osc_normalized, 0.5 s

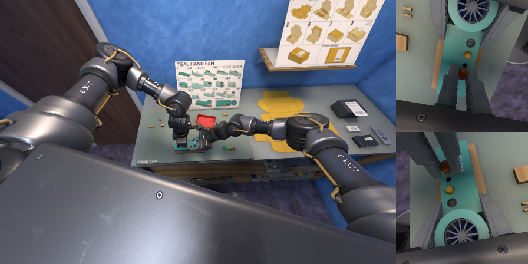R 418 134 42, -23 68 -70, 95 32 0, 47. L 397 174 77, 0 0 -100, -95 -32 0, 12. Base. Head 15 59. Camera 116 18 722, 50 14 -86, 27 -96 0

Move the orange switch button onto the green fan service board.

[0.006, -0.015, 0.071, 0.000, 0.000, 0.000, -0.10, -0.160, 0.424, -0.121, 0.000, 0.000, 0.000, 1.00, 0.000, 0.000, 0.000, 0.000, 0.000]
